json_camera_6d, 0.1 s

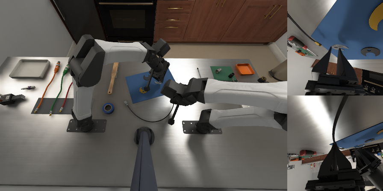R 170 24 650, 9 -16 98, -98 -18 6, 3. L 99 -86 706, 48 26 84, -73 -41 54, 22. Camera 1487, 0 -48 -88
{"right": {"position": [0.170, 0.024, 0.650], "rotation": [-0.162, 0.971, 0.175, -0.983, -0.175, 0.063], "gripper": 0.003}, "left": {"position": [0.099, -0.086, 0.706], "rotation": [-0.483, 0.876, 0.001, -0.735, -0.406, 0.543], "gripper": 0.022}}

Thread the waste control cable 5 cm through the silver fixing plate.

{"right": {"position": [0.161, 0.031, 0.639], "rotation": [-0.154, 0.962, 0.225, -0.986, -0.163, 0.026], "gripper": 0.000}, "left": {"position": [0.096, -0.088, 0.699], "rotation": [-0.447, 0.884, -0.134, -0.749, -0.289, 0.596], "gripper": 0.012}}
